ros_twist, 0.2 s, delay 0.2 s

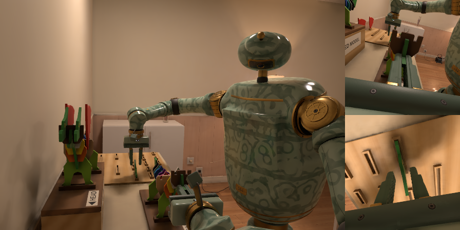R 434 -401 66, 0 1 -100, 98 -18 0, 28. L 462 142 161, -17 -98 0, -98 17 0, 6. Base. Camera 745 693 428, -40 -91 -12, -92 40 4

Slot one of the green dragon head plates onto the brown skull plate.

right_twist: {linear: {x: -0.005, y: -0.001, z: -0.032}, angular: {x: 0.00, y: 0.00, z: 0.00}}
right_gripper: {position: 0.028}
left_twist: {linear: {x: 0.000, y: 0.000, z: 0.000}, angular: {x: 0.00, y: 0.00, z: 0.00}}
left_gripper: {position: 0.000}
cmd_vel: {linear: {x: 0.000, y: 0.000}, angular: {z: 0.00}}
